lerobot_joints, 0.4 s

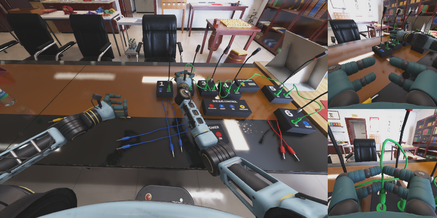R joints 37 -11 -20 60 -70 -29 161, 756 -80 139, 100 -9 -1, -9 -100 1, 0, tips 19 -8 110, 19 8 110, -19 9 109, -19 -8 109. L joints -36 69 14 135 31 -7 120, 479 213 157, 82 -55 -17, -56 -83 -1, 24, tips 19 20 109, 19 -20 109, -19 -21 109, -19 20 109. Torso joints 593. Base. Head 4 50. Camera 130 7 529, 64 4 -77, 7 -100 0
{"right_j1.pos": 37.0, "right_j2.pos": -10.7, "right_j3.pos": -19.6, "right_j4.pos": 60.5, "right_j5.pos": -70.1, "right_j6.pos": -29.1, "right_j7.pos": 161.0, "right_grip.pos": 0, "right_thumb_x.pos": 18.6, "right_thumb_y.pos": -8.2, "right_thumb_z.pos": 109.7, "right_index_x.pos": 18.6, "right_index_y.pos": 7.6, "right_index_z.pos": 109.8, "right_middle_x.pos": -18.6, "right_middle_y.pos": 8.6, "right_middle_z.pos": 109.4, "right_ring_x.pos": -18.6, "right_ring_y.pos": -8.2, "right_ring_z.pos": 109.1, "left_j1.pos": -35.6, "left_j2.pos": 69.3, "left_j3.pos": 13.6, "left_j4.pos": 134.9, "left_j5.pos": 31.3, "left_j6.pos": -6.7, "left_j7.pos": 120.1, "left_grip.pos": 22, "left_thumb_x.pos": 18.6, "left_thumb_y.pos": 20.1, "left_thumb_z.pos": 108.9, "left_index_x.pos": 18.6, "left_index_y.pos": -20.2, "left_index_z.pos": 108.9, "left_middle_x.pos": -18.6, "left_middle_y.pos": -20.5, "left_middle_z.pos": 109.0, "left_ring_x.pos": -18.6, "left_ring_y.pos": 20.5, "left_ring_z.pos": 108.6, "t1.pos": 593.1, "forward.pos": 0.0, "left.pos": 0.0, "turn_left.pos": 0.0, "pan.pos": 4.0, "tilt.pos": 50.0}

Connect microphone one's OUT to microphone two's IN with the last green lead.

{"right_j1.pos": 38.0, "right_j2.pos": -10.5, "right_j3.pos": -20.2, "right_j4.pos": 57.1, "right_j5.pos": -73.5, "right_j6.pos": -28.6, "right_j7.pos": 165.9, "right_grip.pos": 0, "right_thumb_x.pos": 18.6, "right_thumb_y.pos": -3.3, "right_thumb_z.pos": 105.9, "right_index_x.pos": 18.6, "right_index_y.pos": -0.1, "right_index_z.pos": 105.0, "right_middle_x.pos": -18.6, "right_middle_y.pos": 1.9, "right_middle_z.pos": 104.8, "right_ring_x.pos": -18.6, "right_ring_y.pos": -1.6, "right_ring_z.pos": 104.5, "left_j1.pos": -35.6, "left_j2.pos": 69.4, "left_j3.pos": 13.6, "left_j4.pos": 134.9, "left_j5.pos": 31.3, "left_j6.pos": -6.7, "left_j7.pos": 120.1, "left_grip.pos": 22, "left_thumb_x.pos": 18.6, "left_thumb_y.pos": 20.5, "left_thumb_z.pos": 109.0, "left_index_x.pos": 18.6, "left_index_y.pos": -21.0, "left_index_z.pos": 108.9, "left_middle_x.pos": -18.6, "left_middle_y.pos": -21.4, "left_middle_z.pos": 109.0, "left_ring_x.pos": -18.6, "left_ring_y.pos": 20.2, "left_ring_z.pos": 108.5, "t1.pos": 593.2, "forward.pos": 0.0, "left.pos": -0.2, "turn_left.pos": 0.0, "pan.pos": 4.2, "tilt.pos": 50.0}
